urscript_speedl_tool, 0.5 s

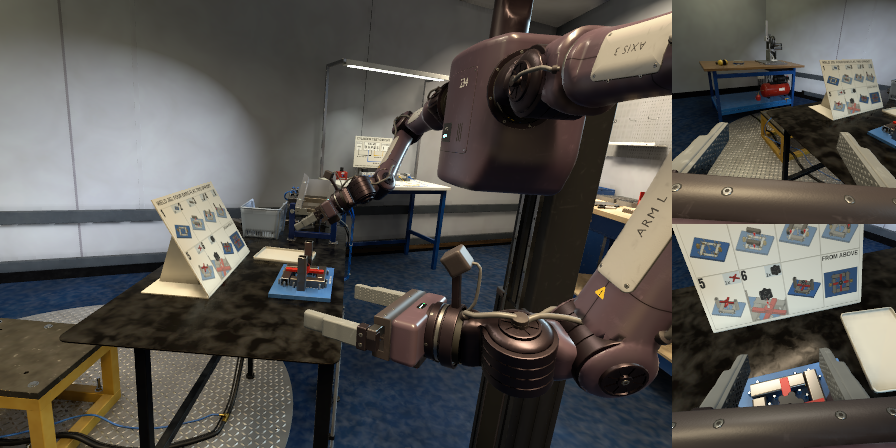R -82 267 1106, -80 57 16, 20 0 98, 70. L 22 214 448, -84 7 54, 54 4 84, 110. Base. Camera 462, 2 23 97, 100 -7 0

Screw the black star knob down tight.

halt
